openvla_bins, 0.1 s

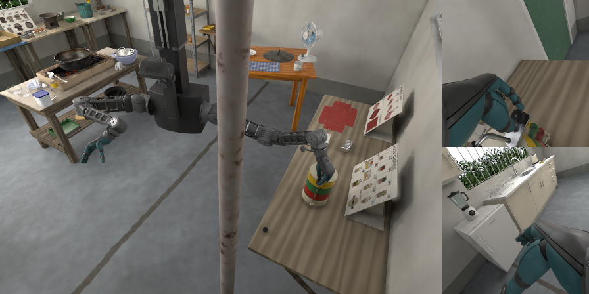R -656 70 1320, -3 97 -26, -98 1 18, 96, tips 15 -12 123, 21 106 124, 4 106 125, -13 107 122. L 496 166 1289, 1 75 66, -45 -59 67, 5, tips 4 -32 125, 27 -59 126, 7 -44 70, -10 -41 63. Base. Camera 1219, -1 -75 -66

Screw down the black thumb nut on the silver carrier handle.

128 128 128 128 128 128 255 128 128 128 128 128 128 128 128 128 128 128 128 128 128 128 128 128 128 7 126 129 128 130 127 129 128 128 128 128 128 128 128 128 128
